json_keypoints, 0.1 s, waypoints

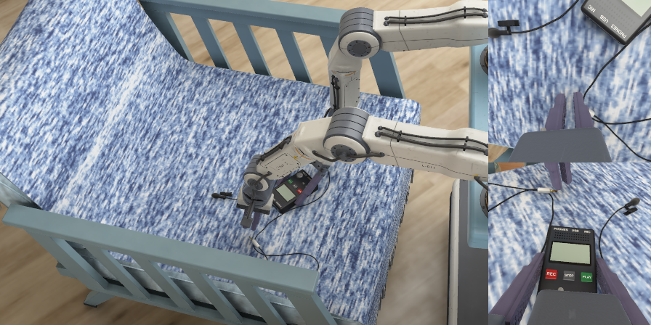R 772 -39 415, 53 55 -65, 72 -69 0, 65. L 856 83 437, 20 -1 -98, -98 3 -20, 10. Camera 521 1092 2163, 18 -56 -81, -98 -16 -10
{"right": {"points": [708.8, -105.1, 492.2, 741.7, -9.6, 414.7, 803.2, -68.8, 414.8]}, "left": {"points": [832.1, 84.7, 554.7, 841.7, 83.9, 434.1, 871.0, 82.9, 440.2]}}

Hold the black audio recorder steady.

{"right": {"points": [709.1, -105.1, 491.4, 745.4, -12.9, 414.0, 799.6, -65.3, 413.6]}, "left": {"points": [833.7, 86.7, 564.0, 836.6, 85.2, 442.7, 870.9, 89.6, 448.6]}}
